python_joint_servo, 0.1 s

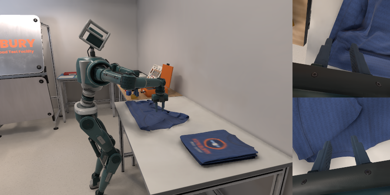R joints 84 73 -94 103 -91 77 -55, 430 -374 108, 2 7 -100, 100 -9 2, 38. L joints 78 44 -91 107 -102 83 63, 436 171 81, 2 0 -100, -2 -100 0, 35. Torso joints 423. Base. Camera -135 -1533 581, 35 89 -28, 93 -37 -1
right.servo_j([1.463, 1.275, -1.641, 1.791, -1.587, 1.351, -0.966])
right.gripper.move(0.038)
left.servo_j([1.356, 0.761, -1.588, 1.861, -1.784, 1.454, 1.096])
left.gripper.move(0.035)
torso.move(0.423)
base.move(0.000, 0.000, 0.000)

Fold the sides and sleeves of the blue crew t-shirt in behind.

right.servo_j([1.467, 1.187, -1.627, 1.718, -1.608, 1.363, -0.947])
left.servo_j([1.362, 0.741, -1.581, 1.836, -1.777, 1.463, 1.116])
